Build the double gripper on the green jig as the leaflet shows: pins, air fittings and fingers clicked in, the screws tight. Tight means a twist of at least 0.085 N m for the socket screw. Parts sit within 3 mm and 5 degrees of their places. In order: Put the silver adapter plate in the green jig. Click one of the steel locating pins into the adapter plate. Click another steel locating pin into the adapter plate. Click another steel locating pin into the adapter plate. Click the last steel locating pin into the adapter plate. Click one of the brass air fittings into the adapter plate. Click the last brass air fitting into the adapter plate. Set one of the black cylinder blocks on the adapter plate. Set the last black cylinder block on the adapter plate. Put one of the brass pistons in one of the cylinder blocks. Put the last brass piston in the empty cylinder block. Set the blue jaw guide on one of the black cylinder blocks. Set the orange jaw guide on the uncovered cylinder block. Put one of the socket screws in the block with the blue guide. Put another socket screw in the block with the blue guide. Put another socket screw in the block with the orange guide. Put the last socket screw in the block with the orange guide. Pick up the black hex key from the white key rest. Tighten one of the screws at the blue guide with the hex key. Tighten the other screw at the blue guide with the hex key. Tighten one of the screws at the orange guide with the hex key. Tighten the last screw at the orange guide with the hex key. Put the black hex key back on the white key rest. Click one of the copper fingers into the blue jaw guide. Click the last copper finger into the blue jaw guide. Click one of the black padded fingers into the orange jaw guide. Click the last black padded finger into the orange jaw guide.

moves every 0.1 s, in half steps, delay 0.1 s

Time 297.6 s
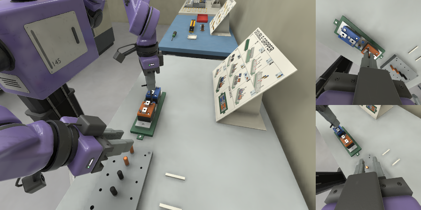C543 R480574300549571551572501431027e372543254 L493581360505600500515500401005e462480424

L498504499499652502500
L498504499499652502500
L498504499501652503500e564560549
L497504501502652501500
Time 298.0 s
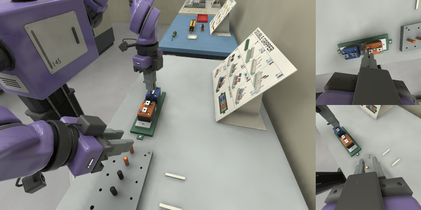C543 R480574300549571551572501431027e372543254 L493581360504600497432500426005e474487434

L497504501500652500500e555568539
L497504501500652500500
L499504502499652502500e545572527
L499504502499652502500
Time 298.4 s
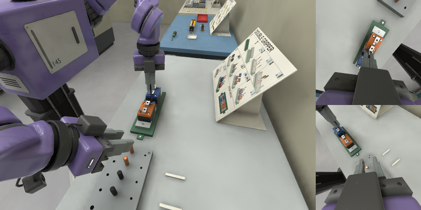C543 R480574300549571551572501431027e372543254 L493581360500600496402501518005e485500441

L499504502499652502500e535570516
L497504501500652500500
L497504501500652500500e526564504
L497504501499652502500
